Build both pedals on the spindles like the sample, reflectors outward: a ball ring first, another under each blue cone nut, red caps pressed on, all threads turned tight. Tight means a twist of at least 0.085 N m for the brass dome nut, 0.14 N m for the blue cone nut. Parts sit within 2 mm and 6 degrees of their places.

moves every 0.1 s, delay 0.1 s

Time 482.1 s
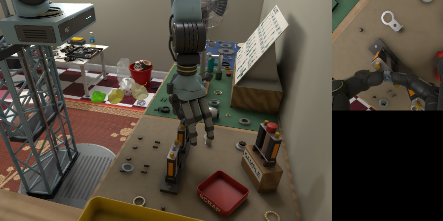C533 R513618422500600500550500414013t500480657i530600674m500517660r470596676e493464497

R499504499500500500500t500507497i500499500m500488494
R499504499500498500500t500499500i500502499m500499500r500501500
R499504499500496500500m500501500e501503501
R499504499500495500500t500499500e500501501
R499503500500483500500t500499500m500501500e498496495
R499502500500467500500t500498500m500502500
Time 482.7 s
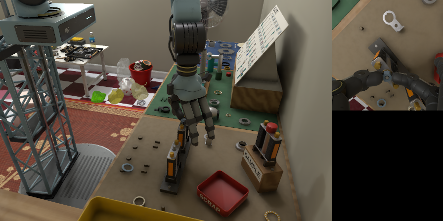C533 R513618422500600500554500416015t500479657i530600674m500518660r470597676e493464497

R500502500500457500500t500496500m500504500
R500501501500454500500t500495500
R500501500500453500500t500497500e491487482
R500500500500453500500t500500501i500509495r500510494
R500501501500453501500t500503501i500524483m500498500r500528481
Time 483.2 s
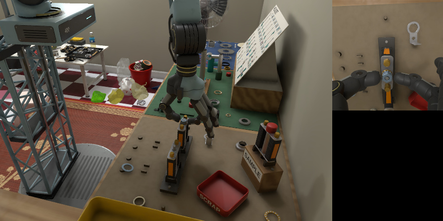C533 R513618422500600500594500466024t500475657i530601674m500522660r470597676e490458488

R500501501500452500500t500506501m500495500
R499501500500453500500t500506500m500495500e489488479
R499501499500469500500t500500499m500495500
Rt500501498m500496498r500502499
R501501501500500500500t500507495i500495504m500485491r500496504
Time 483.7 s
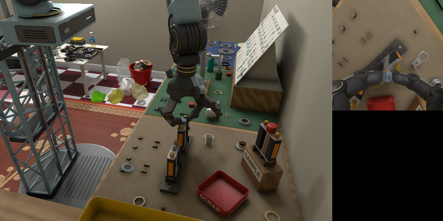C533 R513618422500600500587500549018t500478659i530624658m500519661r470623658e485453478

R500501500500505500500t500514492i500493506m500477485r500493506
R500501500500518500500t500517491i500493506m500475484r500493506
R500501499500533500500t500517491i500492506m500475485r500492506e508507518
R500501499500542500500i500492506r500492506
R500501499500544500500i500492506m500474484r500492506
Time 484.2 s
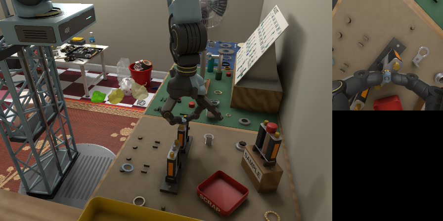C533 R513618422500600500595500530014t500480657i530617664m500517659r470617663e486454481

R500502499500543500500i500492505r500492505e509511521
R499503499500543500500i500492505r500492505
R499503500500544500500i500493504r500492505e508513520
R499504500500544500500i500492504r500492504
R499504499500544500500
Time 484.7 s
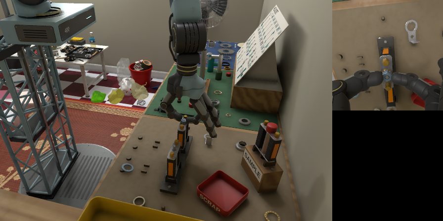C533 R513617422500600500588500453013t500480657i530605672m500517660r470605671e491460492

R499504500500542500500i500495503r500496502e508514516
R499505500500528500500i500495502r500495502e506511512
R500505500
hold
hold
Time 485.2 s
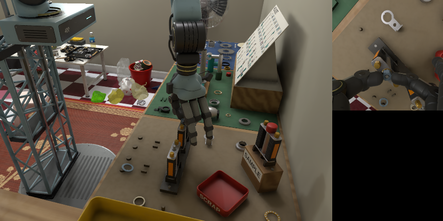C533 R513617421500600500550500414013t500480657i530597676m500517660r470597675e493465498

Rt500509496m500485492
Rt500501500m500498500r500501500
Rt500499500m500500501
Rm500501500
Rt500499500m500501500
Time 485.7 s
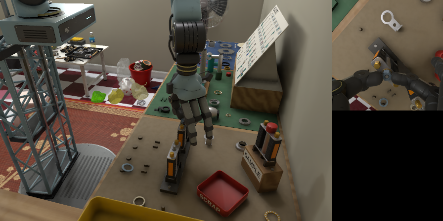C533 R513617421500600500550500413014t500479657i530595676m500517660r470596676e493465498

Rt500498500m500502500
Rt500496500m500503500
R499501500t500495500m500504500
R501497502500501500500
R506490504t500499501i500511494r500510494
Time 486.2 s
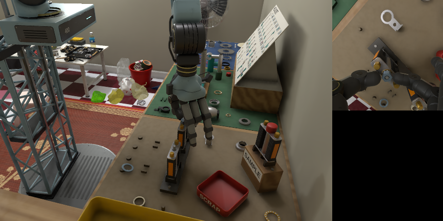C533 R513618421500600500550500413023t500475657i530595676m500521660r470596676e494465498

R516489510500503500500i500517491m500502500r500517490
R530494519500506500500i500517490m500501500r500522486
R542504526500509500500i500515490r500518488e506517529
R549512531500510500500i500513490r500512491e510526531
R551516534500511500500r500506495e510529530
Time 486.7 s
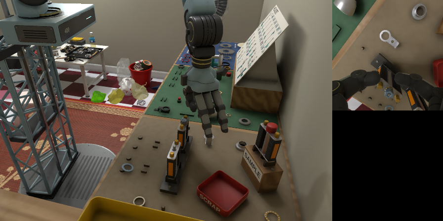C533 R527616430500600500540500408025t500474658i530615664m500523660r470620661e494467507

R550517536500512500500i500507495r500503497e508528528
R547519540500512499500i500504497r500502498e506528527
R543520543500512499500e504527528
R538520547500513499500e502525529
R533520550500514499500i500502498e499523531
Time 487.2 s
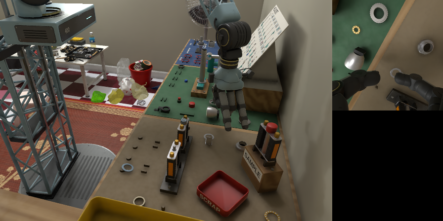C533 R552625451499600500519500402025t500474658i530622659m500523660r470624657e498483522

R527521550500514499500i500504496e498522530
R521522546500512499500e497520526
R516521536500509499500e498517519
R510518522501506499500e499513511
R505513511i500503497
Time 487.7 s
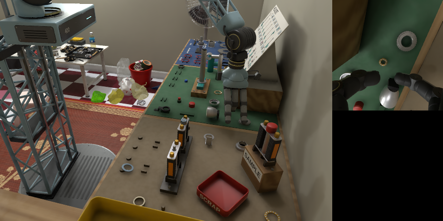C533 R564634472499600500499500400025t500474658i530622660m500523660r470624657e498496537

hold
R500503501500500500500
hold
R500501499
R500506499i500503497
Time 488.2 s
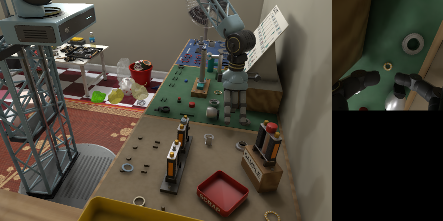C533 R565638475500600500496500400025t500474658i530621660m500523660r470624657e498499538

R500517499
R500525499
R500525499i500503497
R500518499
Ri500503497
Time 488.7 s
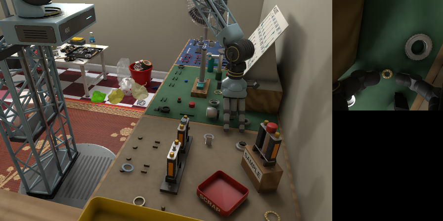C533 R565647475499600500496500400025t500474658i530620662m500523660r470624657e500504536

Ri500505496
R499503500i500505495
Ri500506495
Rt500503501i500504496m500497501
Rt500505501m500496501
Rm500496501
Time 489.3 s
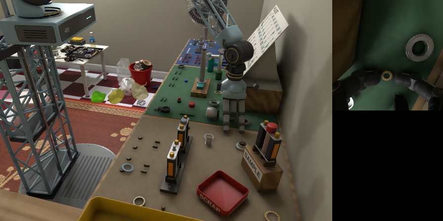C533 R565647475500600500496500400023t500476658i530622659m500522660r470624657e500505535

Rt500504500i500503497m500495500
Rt500503500m500495500
Rt500503500m500495500
Rt500499500m500499500
R500503500t500501499i500501499m500497498r500496503
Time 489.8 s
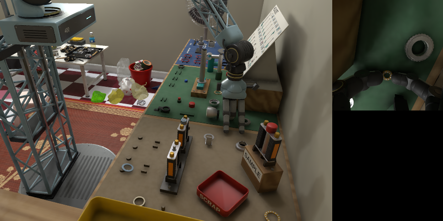C533 R565647475500600500496500400014t500480658i530621660m500517660r470624657e500505535

Ri500497503m500496498r500493506
Rt500503499i500494505m500495498r500492506
Ri500493505r500492506
Ri500492506r500492506
Rr500492506
R499498501i500492506r500492505
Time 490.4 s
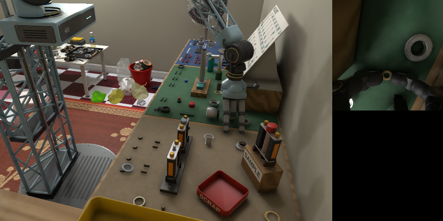C533 R565647475500600499496499400013t500480658i530618663m500516659r470617663e500505536

R499489501e498490501
R497475497502498500500i500493505r500492505e496479500
R493459489501495500500r500494504e494467498
R485454477501491500500e493459492
R475462463500485500500i500498501r500494504e495460483
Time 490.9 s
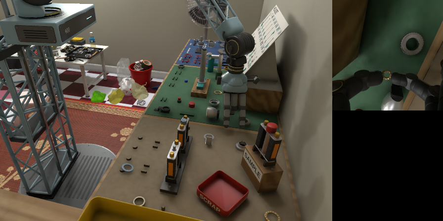C533 R564637473500600500499500400013t500480658i530609669m500516660r470607669e498497536

R468473452500480500500r500494503e498463472
R465479447500477501500e499467465
R463482446500477501500i500497501e499470462
R463483446500477501500e498473461
R464483446500477500500i500496502e496474460
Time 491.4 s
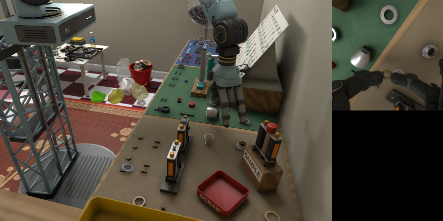C533 R547621449501600500534500406013t500480658i530606671m500516660r470600673e497478522

R464483446500477501500i500495502
R464483447500477501500
R464483447499477500500e491476457
R463483446499477500500e490479458
R464482446500477501500e489480457
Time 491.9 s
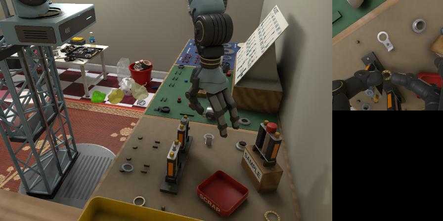C533 R528612421501600500570500429013t500480658i530600673m500516660r470600673e493465498

R464483446500477501500e487482455
R463484446500477500500e485483456
R466492450499479500500
R471508458499482501500
R480520470500487501500
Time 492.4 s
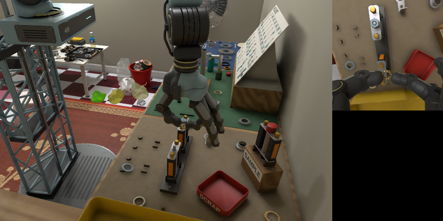C533 R511604396501600501592499460013t500480658i530600673m500516660r470600673e486456474

R490524485500493500500
R496518495
R499510500
hold
hold
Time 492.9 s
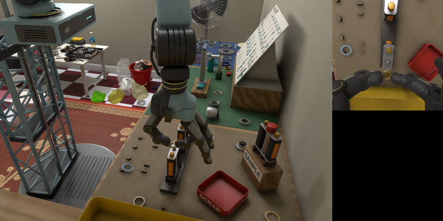C533 R504612385501600500597500475013t500480658i530600673m500516660r470600673e486460463

hold
R503503507
R505505512e504502510
R504507510500500501500
R501509505
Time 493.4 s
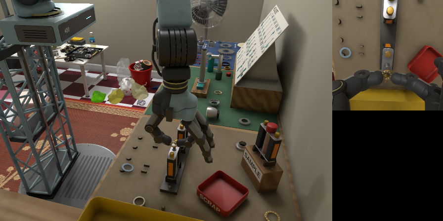C533 R505613387501600500597499475013t500480658i530600673m500516660r470600673e487461465

R500509501
R500508500
R500507500
R500507500
R500507500
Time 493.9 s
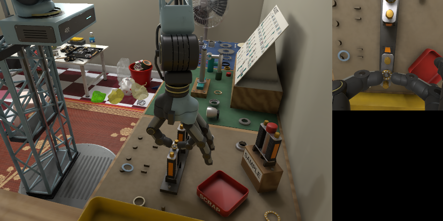C533 R505617389500600500597500475013t500480658i530600673m500516660r470600673e489463465

R500506500
R500504500
hold
hold
Rm500497499
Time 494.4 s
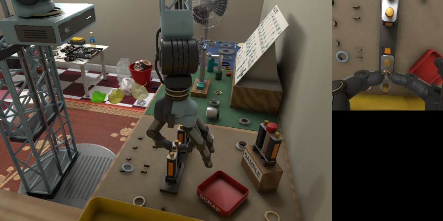C533 R505619389500600500597500475013t500480658i530600673m500516660r470600673e489465464

Rt500501500m500499500
Rt500499500m500501500
hold
Rt500498500m500502500
Rt500498500i500509495m500503500r500509495
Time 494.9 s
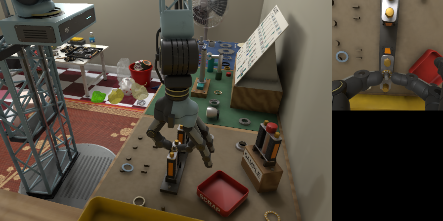C533 R505619389500600500597500475014t500479658i530600673m500516660r470600673e489464464

Rt500499500i500514492m500503500r500514492
Ri500515491r500515491
Ri500513491m500502500r500513491
Rt500497500i500511492m500503500r500511492
R500498500i500509493r500509493
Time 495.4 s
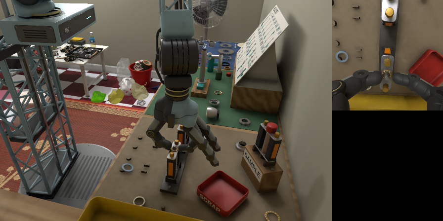C533 R505619389500600500597500475018t500478658i530615664m500520660r470615664e489464464

R502489501500502500500t500498500
R505480504499506500500
R515477511497515501500i500502499
R525480518496525502500r500501499e513505550
R531488520494530502500t500496500m500504500e517515554
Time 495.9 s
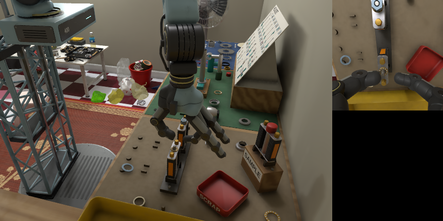C533 R509611391499600498592500460023t500476658i530625657m500522660r470624658e489461470

R531496519493531502500t500493500m500507500e517522551
R529500517493532501500t500489501m500510500e517527548
R528502515493532500500t500488503i500502498m500511503
R527502512492532499500t500488508m500512508
R525502509491532499500t500488513m500510512
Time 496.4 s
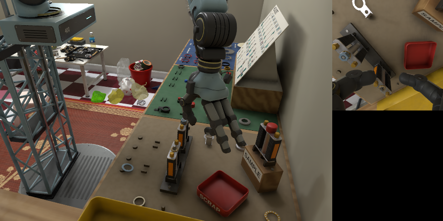C533 R525608400493599488555494417045t500465659i530623659m500533662r470625657e498473496

R525501507491532498500t500490514m500507512e510535535
R525502507491531497500i500503497m500506509
R524502506490531497500
R522501504490532496500t500499501
R522502504489532495500t500501500e505535520
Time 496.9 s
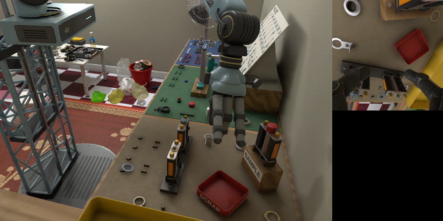C533 R536608403487597478505479402069t500452675i530623659m500545676r470625657e503491513

R523502503489532494500t500501499e504538519
R523502503488531494500t500501499
R522502502488531493500t500500499
R522502502488531492500
R522502502487531491500
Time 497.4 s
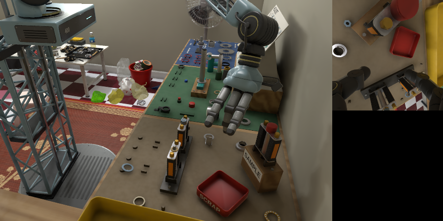C533 R549608404481592467444462427070t500453674i530622659m500546676r470625657e505510521

R522502502486530490500
R522502501486530490500
R522501501487529490500e499532499
R521502500487528489500e499531497
R521504501486528488500
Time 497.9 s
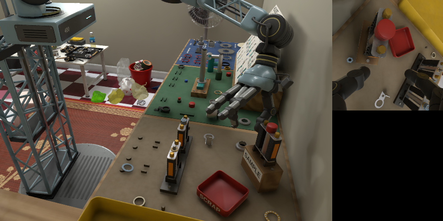C533 R561608405475587457410463478070t500452674i530622659m500546676r470625657e505527522

R520512501486527488500
R520520501486526488500
R518529501487523488500e498538485
R513542500491516492500e495540483
R506553500495508496500e495536484
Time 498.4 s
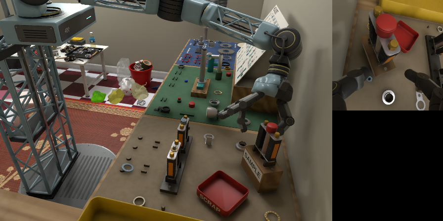C533 R571617406470581449406484529070t500452674i530622659m500546677r470625657e505543516

R501547499e495528489
R500532500e495520495
R500515500
hold
R500501500
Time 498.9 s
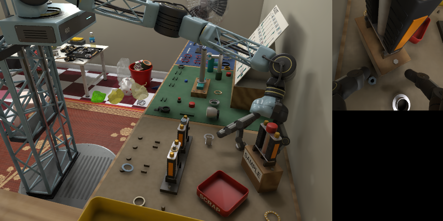C533 R572634406469580448407486534070t500452674i530622659m500545677r470625657e502557510

hold
R500502500
R499508498
R499514498
R499516498
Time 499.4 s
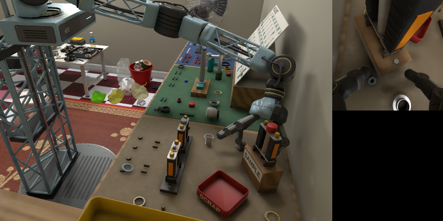C533 R572636405470580448407486533070t500452674i530622659m500545677r470625657e502558509

R500515500
R499511503
R498507505
R496504508501498499500
R494504509503496499500
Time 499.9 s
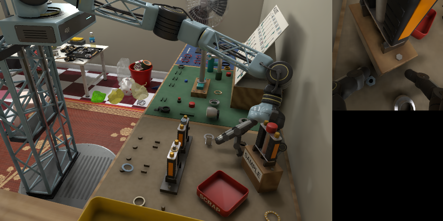C533 R572641406470580448407487534070t500452674i530622659m500545677r470625657e502560509

R493503508504495500500t500500501
R494503505504494500500
R496504503503495501500t500501501e499499509
R498504503502498501500e499502502
R499504501
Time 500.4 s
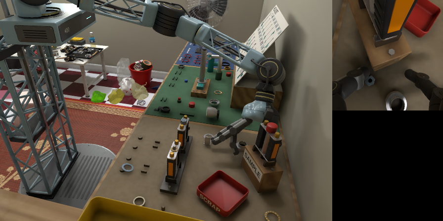C533 R569641409477583449404488525071t500451675i530622659m500545677r470625657e501559518

Rt500502500
R500504501
R504504501
R507504502501499501500
R503504502502496501500
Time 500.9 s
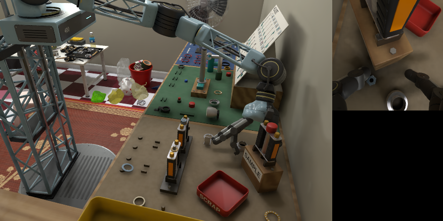C533 R570641409476583450404488525068t500454674i530622659m500545677r470625657e501559517

R496503503504493501500
R492503505504492501500t500497500
R490504505504492501500
R490504505503494501500t500498500
R490504506
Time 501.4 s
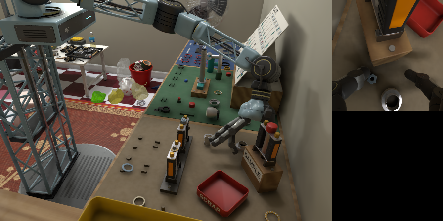C533 R569641411482585451402488514070t500452674i530622659m500545677r470625657e500556523

R491504507
R492504506
R495504504
Rt500502500
Rt500502501
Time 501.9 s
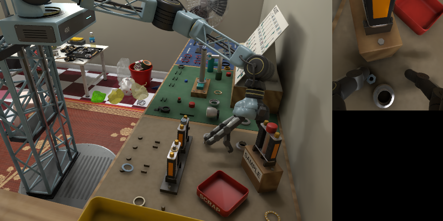C533 R565641413484586451401488512072t500451674i530622659m500545677r470625657e499555528

hold
Rt500503501
R499503499
R500502498t500503500
R500498498e500501498
R500494499
R500492500t500500499
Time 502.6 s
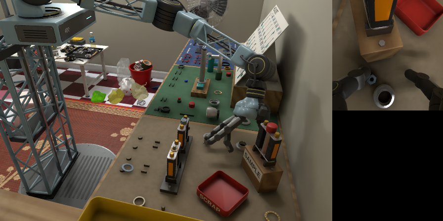C533 R565640413483586452402487512069t500453675i530622659m500545677r470625657e499556528

R500492500
R499496500t500499500
R500499500t500499500
hold
hold
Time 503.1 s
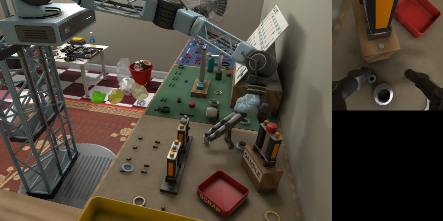C533 R565637413483586452402487512069t500453674i530622659m500545677r470625657e500554528

R499490500t500501497i500502498m500498497
R499476500t500505492m500495492
R500457500t500508487m500492487e503477508
R501445500500499500500t500510486m500491487e503470510
R500438500502493503500t500510490m500490491e504461509
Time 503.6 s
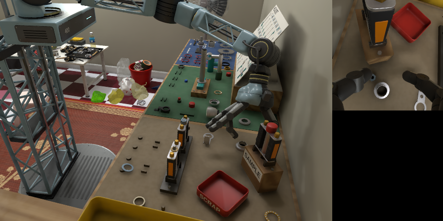C533 R565624413483586452402487511055t500459666i530621660m500538666r470625657e500549530

R498439501504486507500m500490496e504458507
R497456501507477511500t500504498m500490499e502464505
R497477502509470513500t500503500m500494500
R496491502509467514500t500503501m500495500
R496496502508466514500t500505502m500495500
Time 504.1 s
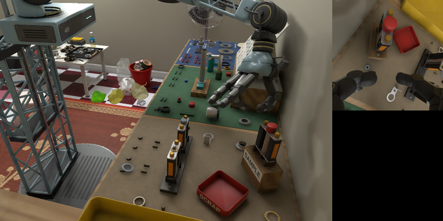C533 R564601414487589456408472472033t500469657i530621660m500525660r470625657e502529534

R496500502508465514500t500506501e500479500
R497501502508464513500e500479499
R496501502508464513500t500504500
R496500503507464512500t500503500
R495501503507464512500t500500499i500502498m500497499r500499501e499474496
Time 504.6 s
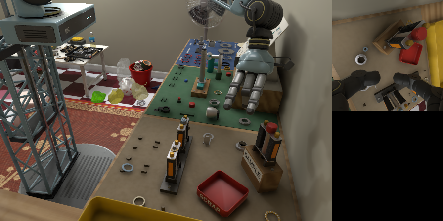C533 R562600415492592462454463420022t500475658i530621660m500521660r470625657e502516534

R496501502507464511500t500500499i500503497m500500499r500501500e499477495
R497500502506463510500t500501500i500505496m500501500e499476494
R497500502506463510500t500502500m500501500
R497500502505463510500i500504496
R497501501505463509500i500501499e498474489
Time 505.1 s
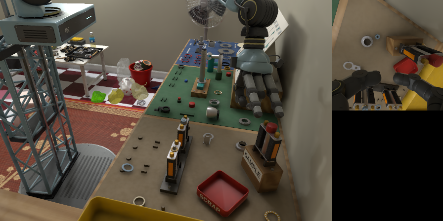C533 R561600416497595469522470407020t500476658i530625657m500520660r470624657e501503531

R498501501504463508500
R500500501504462508500
R501500501504462507500e497474485
R501501500503462507500
R503502501502461506500
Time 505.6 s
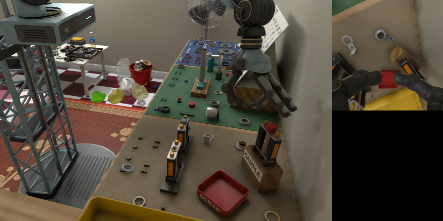C533 R560600417502597475576482437020t500477658i530625657m500520660r470624658e500490524

R505500499502460506500e497477477
R508500498502459505500e497480476
R512501497502459505500e498483473
R517505496501458504500e500488470
R522510494500457503500e501494467
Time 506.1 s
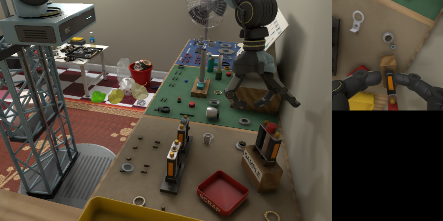C533 R565601417509598483599494513020t500477658i530625657m500520660r470624658e499479512

R520526494500462502500e505506467
R515547496500473501500e510522470
R508563498500484500500e512533477
R504565499
R500554500
